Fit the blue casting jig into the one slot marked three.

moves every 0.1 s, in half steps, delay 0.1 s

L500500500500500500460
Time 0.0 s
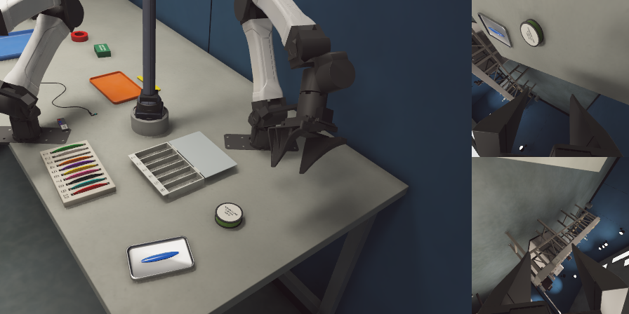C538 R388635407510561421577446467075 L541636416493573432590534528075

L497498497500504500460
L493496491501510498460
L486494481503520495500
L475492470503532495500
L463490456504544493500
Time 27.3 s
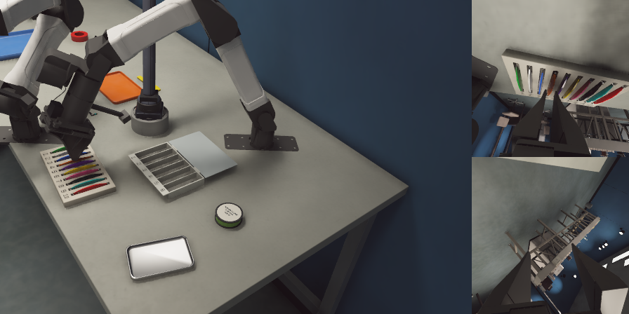C538 R388635407510561421577446467075 L419655439457586471552497415015

L499516498
L500516500
hold
hold
L502510501502502499497
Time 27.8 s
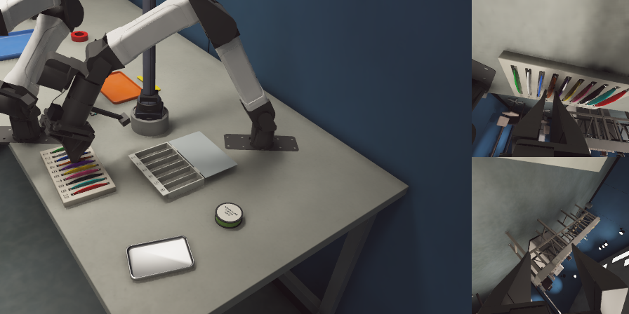C538 R388635407510561421577446467075 L419657438457585470552497415015

hold
L502510501501500498497
L502510501501500498500
L502510499501500498497
hold
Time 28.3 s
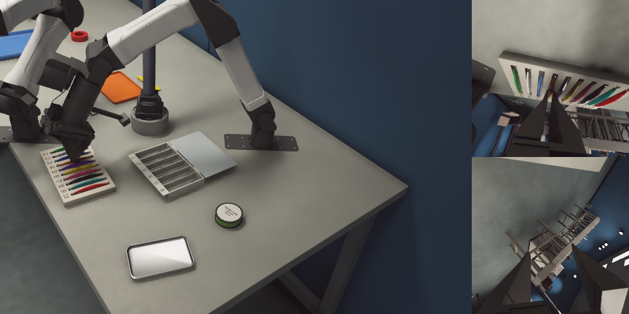C538 R388635407510561421578446467075 L419656439456585471552497414005

L505510496
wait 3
L504510499501500498508
L504508499
L506506500
hold
L506502498
L506496498
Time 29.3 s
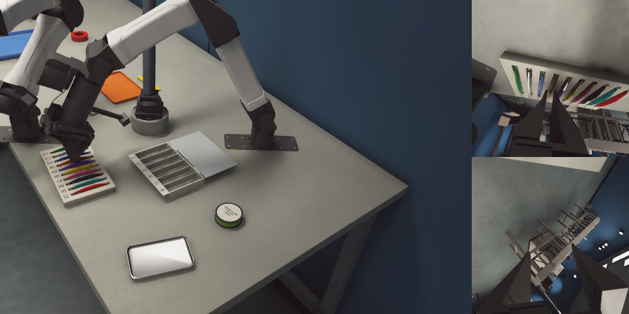C538 R388635407510561421577446467075 L419656439456585471552498415012

L506486500
L507474502498500501500
L509456510496500507500
L514442519493498512500
L522442535490500517500
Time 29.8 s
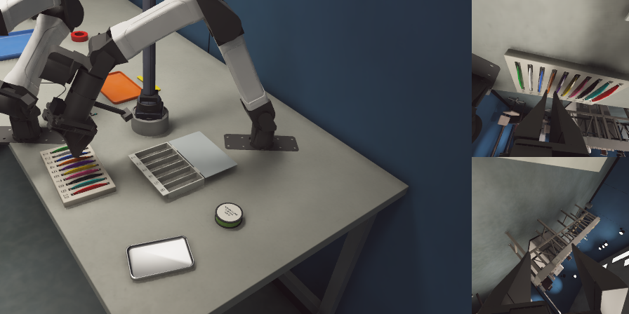C538 R388635407510561421577446467075 L421650441454583469552497415012

L527450544487500520528
L525464537490500515500
L517474524493500510500
L509486510
L505494505497498503500
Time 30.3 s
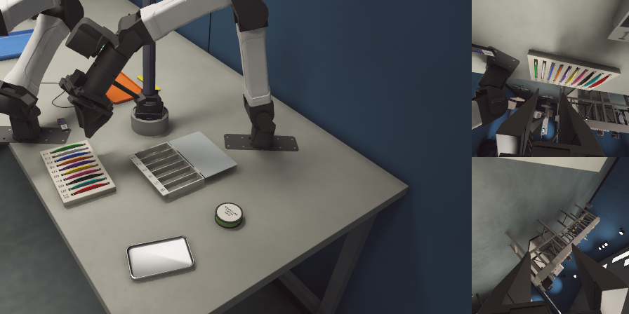C538 R388635407510561421578446467075 L425642448445575464552497415040

L501496502499498502500
hold
hold
hold
hold
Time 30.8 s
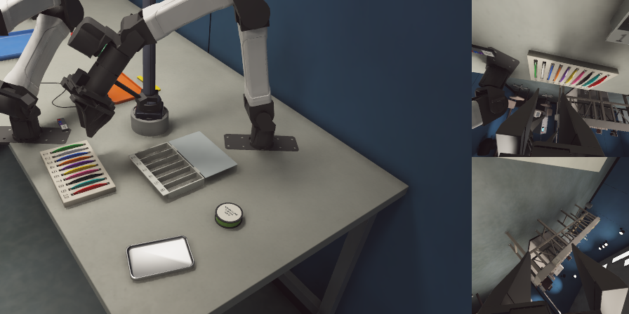C538 R388635407510561421577446467075 L426642448446575463553496415040

hold
hold
hold
hold
